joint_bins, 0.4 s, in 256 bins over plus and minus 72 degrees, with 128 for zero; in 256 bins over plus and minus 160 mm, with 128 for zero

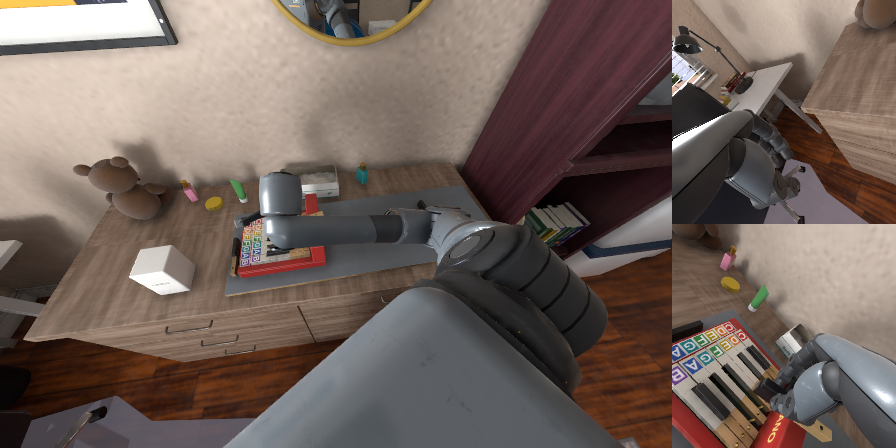R joints 23 47 -43 131 14 -102 73, 498 -201 172, -2 -7 -100, 95 -31 0, 7, tips 18 35 124, 24 58 125, 6 58 124, -14 43 56. L joints -36 72 17 127 40 -58 56, 439 454 176, 2 -1 -100, -90 -43 -1, 23, tips 17 -27 124, 25 -67 125, 6 -67 125, -14 -68 121. Torso joints 699. Base. Head -38 52. Camera 110 -81 649, 49 -36 -79, -61 -79 -2

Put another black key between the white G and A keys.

143 108 118 110 121 113 143 0 127 127 128 128 128 128 128 128 128 128 128 128 128 128 128 128 128 128 128 62 128 128 128 128 128 128 128 128 128 128 128 128 128 128 128 128 128 128
